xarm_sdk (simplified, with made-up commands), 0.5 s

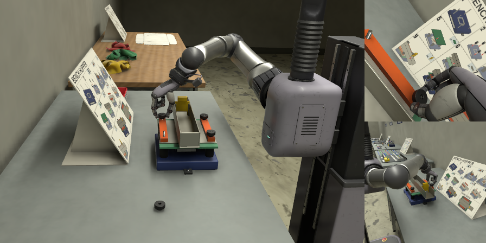R 414 -168 111, -2 0 -100, 100 9 -2, 10, tips 12 24 104, 13 57 105, 6 37 53, -9 35 48. Base. Camera 475 885 522, -11 -92 -38, -99 10 4
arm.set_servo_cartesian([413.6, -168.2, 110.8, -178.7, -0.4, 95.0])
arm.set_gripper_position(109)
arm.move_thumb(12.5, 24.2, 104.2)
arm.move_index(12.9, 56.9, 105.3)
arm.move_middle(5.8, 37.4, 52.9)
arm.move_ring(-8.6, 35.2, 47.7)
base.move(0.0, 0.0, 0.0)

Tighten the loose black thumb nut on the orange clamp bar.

arm.set_servo_cartesian([414.8, -168.1, 111.7, -179.8, 0.0, 18.4])
arm.set_gripper_position(0)
arm.move_thumb(16.6, 45.8, 96.6)
arm.move_index(16.2, 33.1, 96.7)
arm.move_middle(5.8, 37.9, 52.4)
arm.move_ring(-8.6, 36.2, 46.8)
base.move(-0.2, 0.1, 0.0)
